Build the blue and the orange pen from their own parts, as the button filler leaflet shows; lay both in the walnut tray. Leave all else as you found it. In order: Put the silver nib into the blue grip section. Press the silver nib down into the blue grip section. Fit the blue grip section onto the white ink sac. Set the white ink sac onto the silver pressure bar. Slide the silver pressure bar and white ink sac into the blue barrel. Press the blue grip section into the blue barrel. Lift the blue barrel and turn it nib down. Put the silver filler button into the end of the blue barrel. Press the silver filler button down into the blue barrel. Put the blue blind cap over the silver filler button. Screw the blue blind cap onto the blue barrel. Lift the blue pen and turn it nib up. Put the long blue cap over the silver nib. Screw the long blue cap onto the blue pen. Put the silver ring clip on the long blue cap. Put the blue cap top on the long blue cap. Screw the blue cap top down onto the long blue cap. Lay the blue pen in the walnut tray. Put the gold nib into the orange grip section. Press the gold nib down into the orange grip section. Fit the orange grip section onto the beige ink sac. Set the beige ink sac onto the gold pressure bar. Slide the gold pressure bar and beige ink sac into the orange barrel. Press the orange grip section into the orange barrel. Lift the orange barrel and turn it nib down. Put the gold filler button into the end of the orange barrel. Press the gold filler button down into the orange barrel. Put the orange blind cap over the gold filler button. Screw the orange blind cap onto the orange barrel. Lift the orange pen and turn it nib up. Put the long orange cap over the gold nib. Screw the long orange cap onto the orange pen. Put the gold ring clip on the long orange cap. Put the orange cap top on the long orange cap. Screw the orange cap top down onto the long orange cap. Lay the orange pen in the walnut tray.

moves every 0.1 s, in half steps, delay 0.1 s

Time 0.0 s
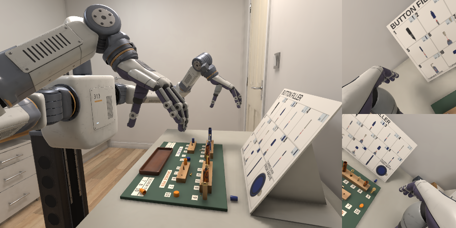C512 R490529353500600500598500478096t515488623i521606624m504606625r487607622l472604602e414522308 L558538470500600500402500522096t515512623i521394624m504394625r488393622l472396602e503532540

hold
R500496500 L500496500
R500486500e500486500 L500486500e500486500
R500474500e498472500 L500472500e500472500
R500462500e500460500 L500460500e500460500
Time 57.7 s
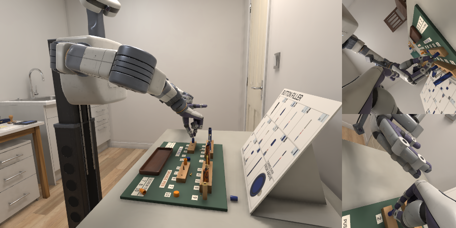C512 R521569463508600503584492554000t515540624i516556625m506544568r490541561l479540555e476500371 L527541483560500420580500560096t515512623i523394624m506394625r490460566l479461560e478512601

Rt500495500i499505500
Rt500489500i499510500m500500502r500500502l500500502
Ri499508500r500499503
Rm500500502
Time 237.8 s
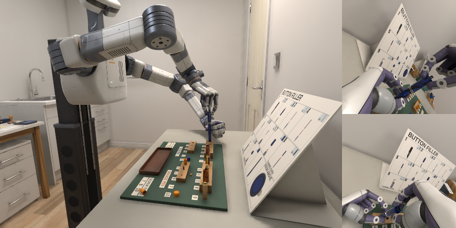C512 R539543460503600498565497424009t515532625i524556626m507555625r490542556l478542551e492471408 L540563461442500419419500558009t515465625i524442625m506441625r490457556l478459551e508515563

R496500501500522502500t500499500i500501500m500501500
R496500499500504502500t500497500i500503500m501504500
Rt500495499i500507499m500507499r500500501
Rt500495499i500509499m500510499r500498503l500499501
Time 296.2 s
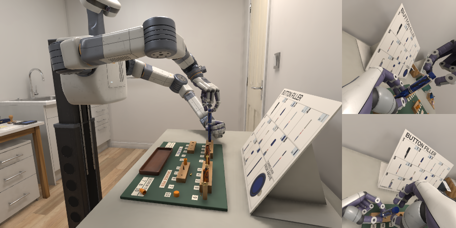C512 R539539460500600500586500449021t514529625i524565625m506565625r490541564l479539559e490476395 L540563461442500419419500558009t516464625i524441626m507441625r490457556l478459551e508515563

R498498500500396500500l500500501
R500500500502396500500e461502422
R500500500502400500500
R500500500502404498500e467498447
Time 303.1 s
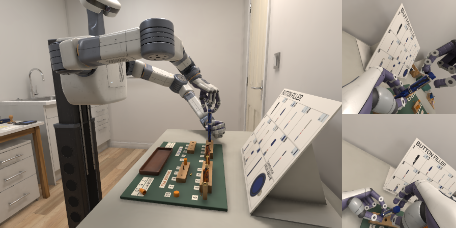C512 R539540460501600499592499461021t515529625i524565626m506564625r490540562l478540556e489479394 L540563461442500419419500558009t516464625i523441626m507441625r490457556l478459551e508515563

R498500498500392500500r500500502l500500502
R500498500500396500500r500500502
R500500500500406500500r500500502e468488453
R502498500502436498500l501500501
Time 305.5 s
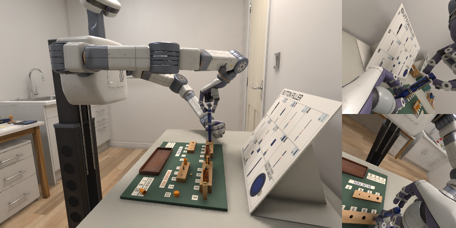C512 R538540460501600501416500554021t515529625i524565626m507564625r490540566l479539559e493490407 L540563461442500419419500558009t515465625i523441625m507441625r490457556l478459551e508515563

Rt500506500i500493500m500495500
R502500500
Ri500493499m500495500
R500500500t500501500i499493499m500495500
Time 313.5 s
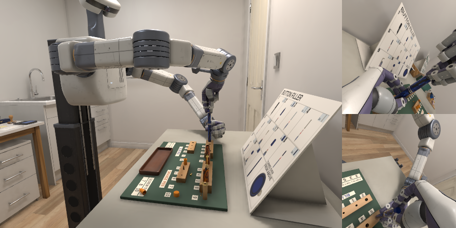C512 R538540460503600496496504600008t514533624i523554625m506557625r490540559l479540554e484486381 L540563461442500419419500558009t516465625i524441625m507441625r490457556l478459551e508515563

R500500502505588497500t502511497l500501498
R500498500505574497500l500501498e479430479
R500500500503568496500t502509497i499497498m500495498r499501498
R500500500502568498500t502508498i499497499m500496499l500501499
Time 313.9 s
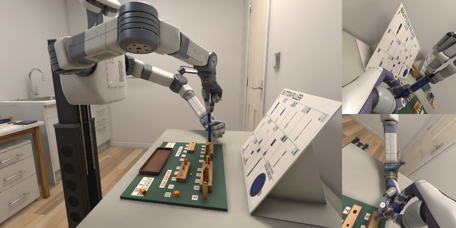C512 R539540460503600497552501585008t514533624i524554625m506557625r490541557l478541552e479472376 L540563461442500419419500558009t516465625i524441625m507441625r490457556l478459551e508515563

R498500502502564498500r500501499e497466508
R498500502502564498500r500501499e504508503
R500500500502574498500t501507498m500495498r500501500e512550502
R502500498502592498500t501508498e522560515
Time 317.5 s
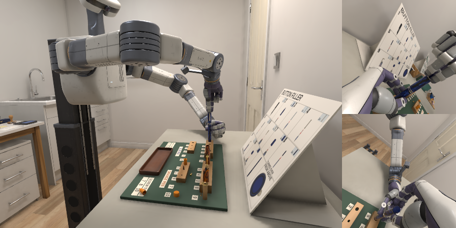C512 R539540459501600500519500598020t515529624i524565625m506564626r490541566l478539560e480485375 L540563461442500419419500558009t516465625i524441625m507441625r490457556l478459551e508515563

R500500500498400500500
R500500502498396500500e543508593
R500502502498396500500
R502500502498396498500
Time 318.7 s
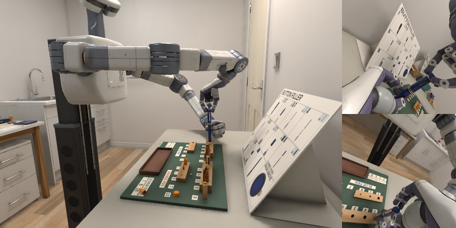C512 R539540460501600500416501554013t515533624i524561625m507559626r490541566l478539560e493491407 L540563461442500419419500558009t516465625i524442625m507441625r490457556l478459551e508515563

Rt500499500i500495500m500499500
Ri500495500
Rt500505499i500499500m500498499
Rt501511497i499499499m499495498r500500499l501500499
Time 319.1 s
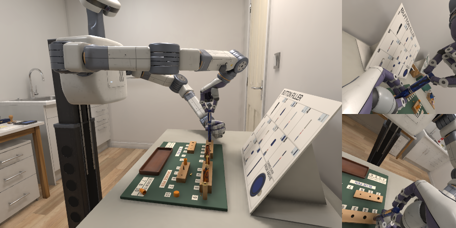C512 R539540460501600500416501554011t515532625i524557626m507558626r490541566l478539560e493491407 L540563461442500419419500558009t516465625i524441625m507441625r490457556l478459551e508515563

Rr500500497l501500497
Rt501510497i499497498
R500500500500524500500i499495499m500495498r500500497l501500497e492498471
R500500500500566500500r500500497l501500497
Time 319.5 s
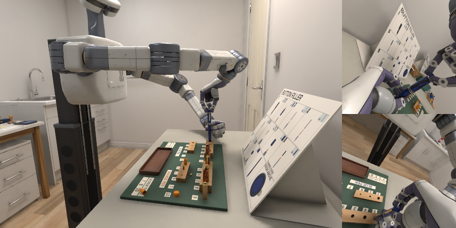C512 R539540460501600500417501556008t515535624i524558625m506558626r490540563l479539557e493491407 L540563461442500419419500558009t516465625i524442625m507441625r490457556l478459551e508515563

R500500498502598500500i499495499e465504390
R499500496502612498500t500510497i499495498m500494497r500500497l500500498
R498500498502610498500t501512496l500500498e451488392
R498500502504608501500i499495498r500501497
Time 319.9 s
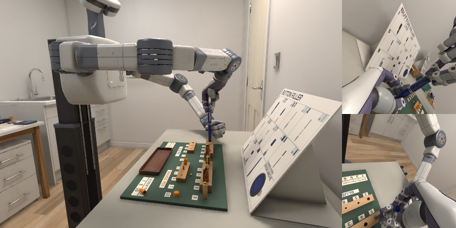C512 R539540459502600499481501598008t515535624i523557625m506558625r490540559l479539554e485490383 L540563460442500419419500558009t516465625i524441625m507441625r490457556l478459551e508515563

R500498502504600501500m500493497l500501498e461454434 Le500500502
R500498502502588498500
R500498500502578498500r499501499e481434477
R498498500502574500500
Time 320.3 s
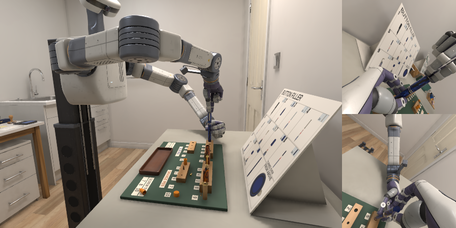C512 R539540460501600500539500592008t515535624i523557625m507558625r490541557l479540552e480483375 L540563461442500419419500558009t516465625i524441625m507441625r490457556l478459551e508515563

R498500500502570500500t501510497i499496498m499494497r499501499l500501499
R498502502502568500500t501509498m499494498r500501499e501486506
R500500502502572500500t501508498i500497499e507530505
R502500500502586500500t502509498l500501500e516562512
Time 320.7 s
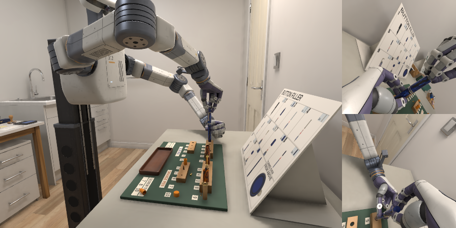C512 R538540460501600500579499561008t514535624i523557625m506558626r490542556l478541551e478473374 L540563461442500419419500558009t516465625i524441625m507441625r490457556l478459551e508515563

R502498498500598500500t502511497i499496499m500494497
R502500500500608500500t502512496i499495498m500493497
R502500502500612500500
R501500504500612500500
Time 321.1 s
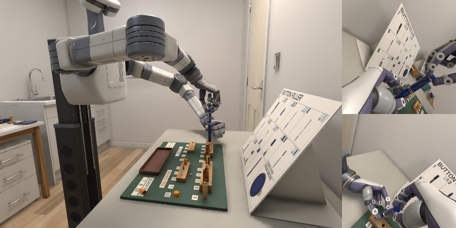C512 R539540459501600501600499495008t515535624i524557625m507558626r490542556l478542551e483481380 L540563461442500419419500558009t516465625i524441625m507441625r490457556l478459551e508515563

R500500502500606500500t501509498i499496499m499495498e537496590
R498500500500568500500t500503499i499499500m500498499
R498498500498526502500t500499500i500501500m500501500
Rt500497500i500503500m500503500
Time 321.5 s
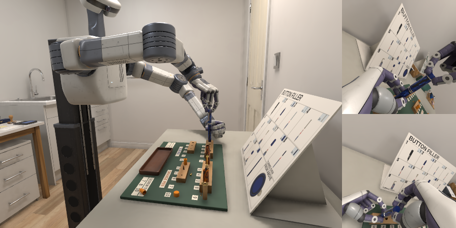C512 R539540460502600500579498439010t515534625i524558625m507558626r490542556l478542551e491482397 L540563461442500419419500558009t516465625i524441625m507441625r490457556l478459551e508515563

R500500498t500495500i500505500m500505500
Rt500495500i500507500m500507500r500500503l501498502 Lt502477491m499509496
Rt500497500i500504500m500504500r500499504l500499502
Rr500498507l501498505
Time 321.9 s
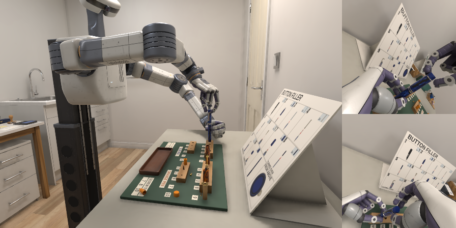C512 R539540460501600500579499439020t515529625i524564625m507564626r490542558l478541552e491481397 L540563461442500419419500558009t515465625i524441625m506441625r490457556l478459551e508515563

R500500500500492500500r500500504l500500504
R500500500500454500500r500500503l500499503
R500500500500414500500r500500502l500500502e470490425
R498500498500392500500r500500502
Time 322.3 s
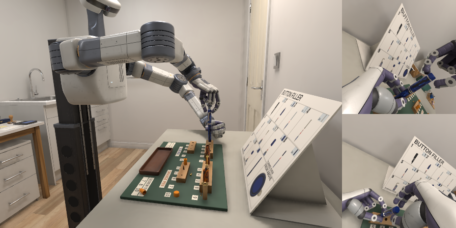C512 R539540460501600500590499457021t515529625i524565625m507565626r490541563l478540557e490481394 L540563461442500419419500558009t515465625i524441625m506441625r490457556l478459551e508515563

R498500498500390500500r500500502l501500502e457494417
R498500498500396500500
R500498500500404498500r500499501e465490446
R502498500500428498500r500499501l500500501
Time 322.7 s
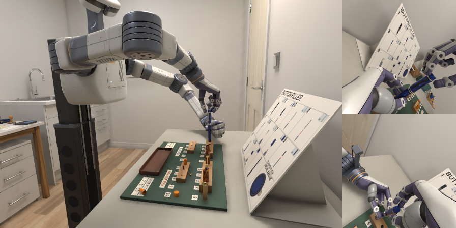C512 R538540460501600500595500532021t515529625i524565625m507565626r490541565l479539559e482480378 L540563461442500419419500558009t515465625i524441625m506441625r490457556l478459551e508515563

R502498500502466498500
R500500500502490500500
hold
hold
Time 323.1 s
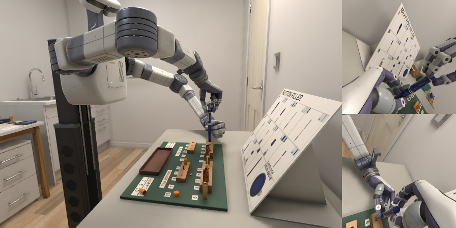C512 R538540460501600500584499554021t515529625i524565625m507565626r490540566l478539559e479479373 L540563461442500419419500558009t515465625i524441625m506441625r490457556l478459551e508515563

hold
R502500502498486500500e500494500
R501500504496468499500e501486504
R500498502496450499500
R500498500498436500500
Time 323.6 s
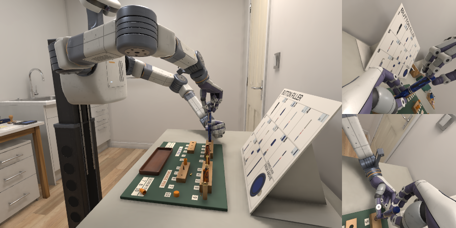C512 R539540460502600499578499563021t515529625i524565625m507565626r490540566l478539559e479478374 L540563461442500419419500558009t515465625i524441625m506441625r490457556l478459551e508515563

R500500498498428500500e504520503
R502500500498424500500
R502500502500424502500
R500500502500416502500e527542538
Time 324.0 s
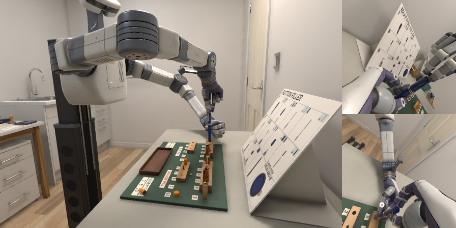C512 R539540460502600498540501592021t515529625i524565625m507565626r490540566l478539559e480482374 L540563461442500419419500558009t515465625i524441625m506441625r490457556l478459551e508515563

R500502500498406502500
R500500500498400502500
R500502502498398502500e541512591
R500500502498396502500
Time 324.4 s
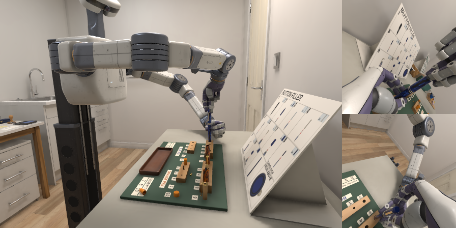C512 R539540460502600498475502597021t515529625i524565625m507565626r490540566l479539559e486490385 L540563461442500419419500558009t515465625i524441625m506441625r490457556l478459551e508515563

R500500500496394501500
R500500500498420500500
R500498500498460500500
hold
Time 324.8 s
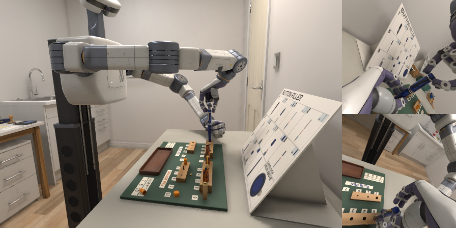C512 R539540460502600500417502556021t515529625i524565625m507565626r490540566l479539559e493490407 L540563461442500419419500558009t515465625i524441625m506441625r490457556l478459551e508515563

hold
Rt500506499i500496500m500494499
hold
Rt500505500i500495500m500494500
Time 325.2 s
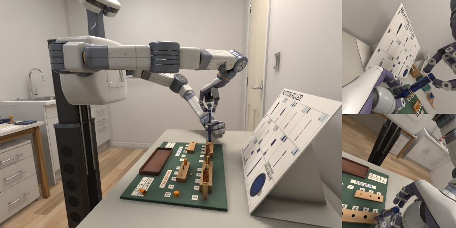C512 R539540460502600499416502555019t515530625i524564625m507564626r490540566l479539559e493490408 L540563461442500419419500558009t515465625i524441625m506441625r490457556l478459551e508515563

Rt500503500i500495500m500495500
Rt500498500i500495500m500495500
Ri500495500m500500499
Rt501505499i499499499m500499499
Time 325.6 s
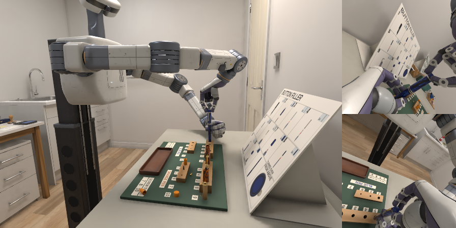C512 R539540460502600498416502555010t515532625i524558626m507557626r490540566l479539559e493490408 L540563461442500419419500558009t515465625i524441625m506441625r490457556l478459551e508515563

Rt501511498i499499499m499498499r500500498l500500498
Rt501512497m499496499r500500497l501500497
Rt501509498i499497499
R500502500500524500500t501507498i499496499m500495498r500500497l501501498e494494473
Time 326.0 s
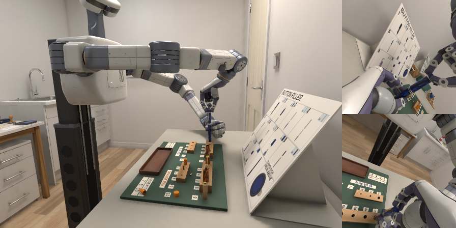C512 R539540460502600498416503555008t515535624i524558625m506557625r490540564l479539558e493490408 L540563461442500419419500558009t515465625i524441625m506441625r490457556l478459551e508515563

R500502500500566498500r500500497l500500498
R500500498502598498500t501508498l500500498 Lt504477491i498512495
R499500496504610499500t501509497i499495498r500500497l500500498e456502383
R498500498505612497500t501510497i499494498m500494497l500501498
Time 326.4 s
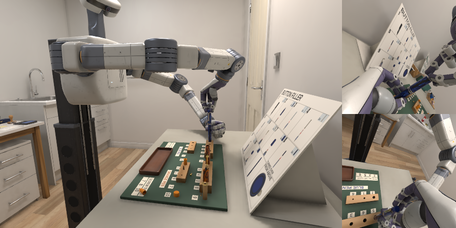C512 R539540460502600497444503583008t515535624i524558626m506557625r490540561l479540555e490490395 L540563461442500419419500558009t515465625i524441625m506441625r490457556l478459551e508515563

R500500502503612496500t501511497r500501497l500501498e454470411
R499500504504604499500l500501498e464446438
R500500502504588499500r500501498l500501498
R498500500502574498500
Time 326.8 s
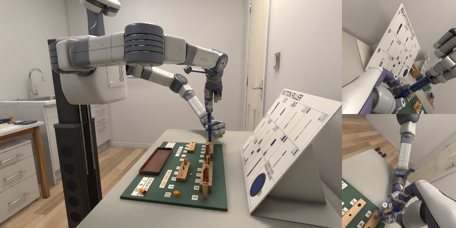C512 R539540460501600498528502596008t514535624i524558625m506556625r490541558l478541552e480480376 L540563461442500419419500558009t515465625i525442625m506441625r490457556l478459551e508515562

R500500500502570498500e488436496
R500500500502568498500r499501499e493444505
R498500502502568498500e499480506
R498500502500570498500e508530503
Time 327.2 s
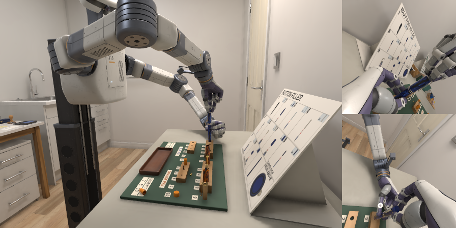C512 R539540460502600498571500571008t514535624i524558625m506556625r490542557l478542551e479471375 L540563461442500419419500558009t515465625i525442625m506441625r490457556l478459551e508515563

R502500500502584498500e517560510
R504500499502600498500
R502502500502610498500
R502500502500612498500
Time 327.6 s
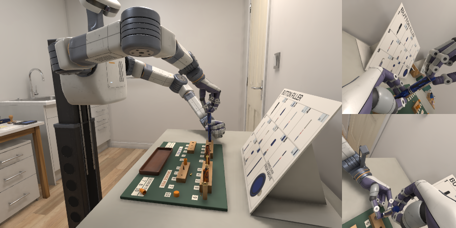C512 R539540460502600499599499514008t514535624i524558625m506556625r490542556l478542551e484479382 L540563460442500419419500558009t515465625i525442625m506441625r490457556l478459551e508515563

R500500502500612498500
R500500500500604498500t501508497i499496498m500496498r500501499e535496590
R500500500500566498500t500503499i500499499m500499499r500501500
R500500500498526500500t500499500i500501500m500501500r500499500
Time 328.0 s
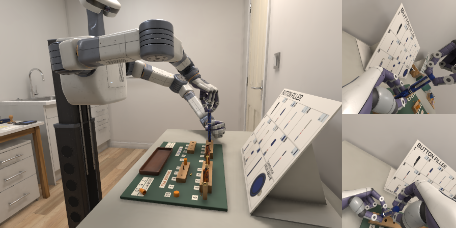C512 R539540460502600499586498448008t514534624i524558625m507556625r490542556l478542551e490480395 L540563461442500419419500558009t515465625i525442625m506441625r490457556l478459551e508515563

Rt500497500i500503500m500503500r500499500
Rt500495500i500505500m500505500
Rt501495500i500506500m500507500r500500503l501498502
Rt501498500i500504500m500505500r500499504l501497503
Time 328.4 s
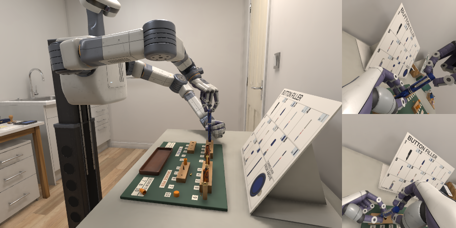C512 R539540460502600498579497439014t514531624i524561625m507560625r490541556l478542551e491479398 L540563461442500419419500558009t515465625i525442625m506441625r490457556l478459551e508515563

Rr500499508l500498505
R500500500500492500500
R500500500500456502500l500500503
R500500498500414502500r500500502e472490427
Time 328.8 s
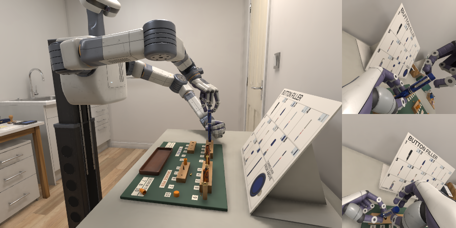C512 R539540460502600498580497441021t515529624i524565625m507565625r490540564l478539556e491479398 L540563461442500419419500558009t515465625i525442625m506441625r490457556l478459551e508515563

R500500498500392502500l501500502
R498500498498390502500r500500501e458492415
R498500500498394502500l501500502
R500498500500402502500e466490445
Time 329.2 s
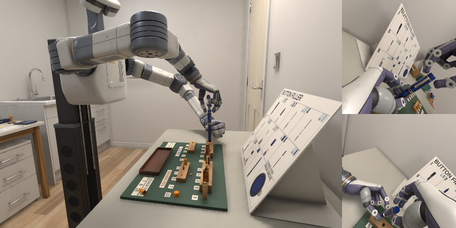C512 R539540460502600498600499506021t515529624i524565625m507565625r490540566l479539558e484478382 L540563460442500419419500558009t515465625i525442625m506441625r490457556l478459551e508515563

R502496500502428500500l500500501
R502496500502466498500
hold
hold
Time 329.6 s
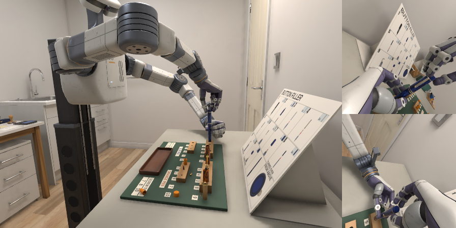C512 R539540460502600498584499553021t515529624i524565625m507565625r490540566l479539560e479477375 L540563461442500419419500558009t515465625i525442625m506441625r490457556l478459551e508515563

R502502500500498500500
R502502500498486502500e501492504
R500502502495470503500
R499500504495450503500e500490502 Lt505477491i497513495
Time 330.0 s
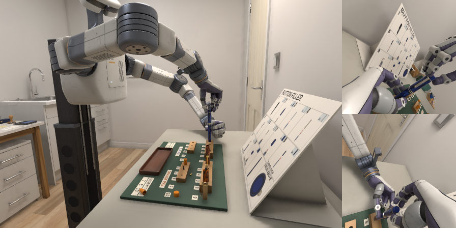C512 R539540460502600498582500557021t515529624i524565625m507565625r490540566l479539560e479476375 L540563461442500419419500558009t515465625i525442625m506441625r490457556l478459551e508515563

R502500502497436504500
R502500500500428502500
R500502498502424502500e509540507
R500500498500424502500
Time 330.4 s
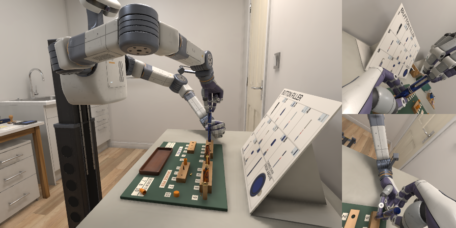C512 R539540461501600496551503586021t515529624i524565625m507565625r490540566l479539560e480479375 L540563461442500419419500558009t516465625i524441625m506441625r490457556l478459551e508515563

R500498500500416502500
R500500502499406504500
R500502502499400504500e541526579
R500500502497396504500 Lt503476491
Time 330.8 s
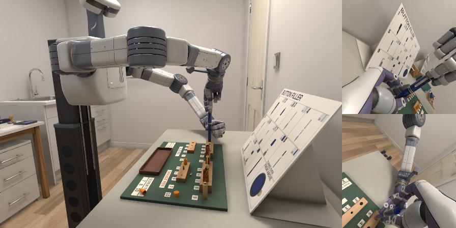C512 R539540460501600496494504600021t515529624i524565625m507565625r490540566l479539560e485488382 L540563461442500419419500558009t517465625i524441625m506441625r490457556l478459551e508515563

R500500500497396504500
R500502500497398504500
R500500500500420502500
R500500500498460502500e511488550
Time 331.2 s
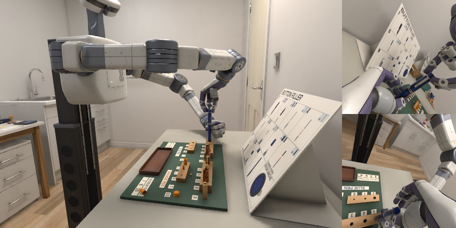C512 R539540460501600497427502569021t515529624i524565625m507565625r490540566l479539560e493490403 L540563461442500419419500558009t516465625i524441625m506441625r490457556l478459551e508515563

R500500498496488499500
hold
Rt500505500i500496500m500496500
hold
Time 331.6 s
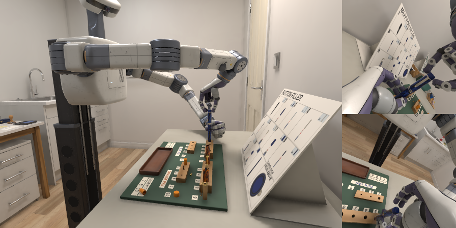C512 R539540460501600496416502554021t515529624i524565625m507565625r490540566l479539560e494488410 L540563461442500419419500558009t516465625i524441625m506441625r490457556l478459551e508515563

R500500500500500500500i500496500m500496500
R500500500t500505500i500496500m500495500
Rt499500500i500496500
Rt500499500i500496500m500495500
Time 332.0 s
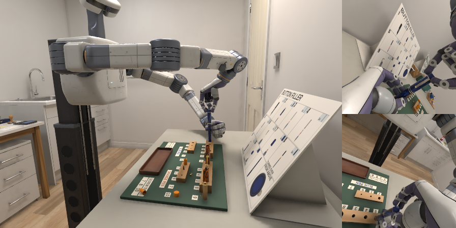C512 R539540460501600496416503554012t515534625i524560625m507560625r490540566l479539560e494488410 L540563461442500419419500558009t516465625i524442625m506441625r490457556l478459551e508515563

Rt500505499i499499500m500499500
Rt501512497i499499499m499498499r500500498l500500498
Rt502517495i499497499m499497498r500500497l501500497
Rt502514495i499495498m499495497
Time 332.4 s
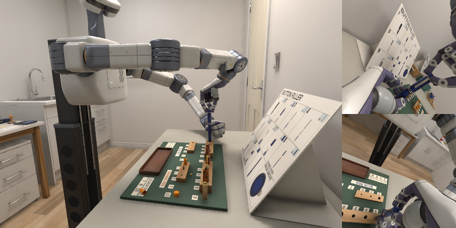C512 R539540460501600496416503554009t515534625i524559626m507558626r490540566l479539559e494488410 L540563461442500419419500558009t516465625i524442625m506441625r490457556l478459551e508515563

R500500500500524498500i499493498m500493497r500500497l501501497
R500500500501566496500t501512496i499492497r500500497
R500500498501596496500t501513496l501500498
R501500496503608496500t502515495r500500497l500500498e464494388
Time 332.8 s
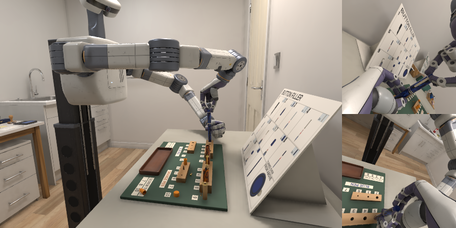C512 R539540461501600496429504570007t515536624i524559625m506558625r490540562l479540555e492489403 L540563461442500419419500558009t515465625i524442625m506441625r490457556l478459551e508515563

R500500498503608496500m499493497l500500498
R498498500503608496500i498494498r500501497l500500498
R500498502503602494500e460456430
R500498500503588494500r500501498l500501499e470436455
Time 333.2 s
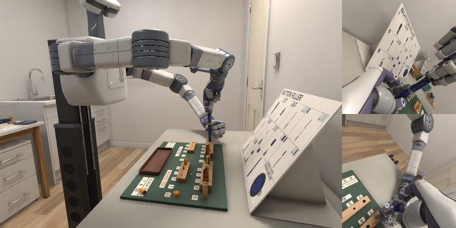C512 R539540460500600495498505600007t514536624i524558625m506557625r490540559l479540553e484487382 L540563461442500419419500558009t515465625i524442625m506441625r490457556l478459551e508515563

R498498500503578496500
R498500500502574498500e486426496
R500502502502572498500i499493498r499501499l500501499
R500500502500568498500e499470508
